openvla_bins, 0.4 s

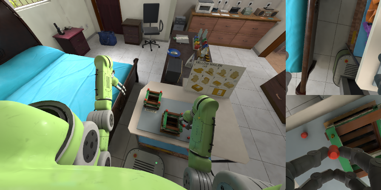R 284 191 637, 0 57 82, -81 -48 34, 10, tips 18 -12 146, 18 14 146, -18 6 143, -18 -6 143. L -213 -28 724, 0 58 81, 100 7 -5, 126, tips 18 74 147, 18 -74 147, -18 -74 147, -18 74 147. Base. Camera 786, 0 -58 -81

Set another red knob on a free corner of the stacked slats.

126 132 130 127 125 125 0 128 128 128 128 128 128 128 128 128 128 128 128 128 128 128 128 128 128 255 128 128 128 128 128 128 128 128 128 128 128 128 128 128 128
